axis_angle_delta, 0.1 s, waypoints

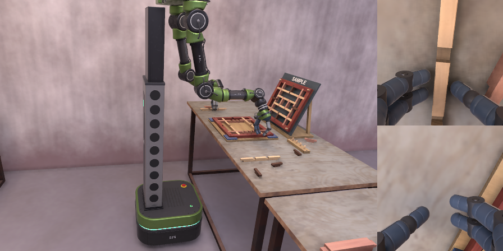R 529 -297 75, 0 0 -100, -46 89 0, 23, tips 0 -21 145, 12 19 147, -12 19 147. L 460 453 7, 0 0 -100, 1 100 0, 23, tips 0 21 145, 12 -19 146, -12 -20 147. Base. Camera -296 -1723 677, 23 91 -34, 97 -22 5

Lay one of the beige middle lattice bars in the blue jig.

right position: 0.0 0.0 0.0; rotation: 0.28 -0.14 -0.95 0.7; gripper: 2.3; thumb: 0.0 0.0 0.0; index: 0.0 0.0 0.0; middle: 0.0 0.0 0.0
left position: 0.0 0.0 0.0; rotation: 0.03 0.06 -1.00 0.5; gripper: 1.3; thumb: 0.0 -0.5 0.0; index: 0.0 0.5 0.0; middle: 0.0 0.5 0.0
base: 0.0 0.0 0.0
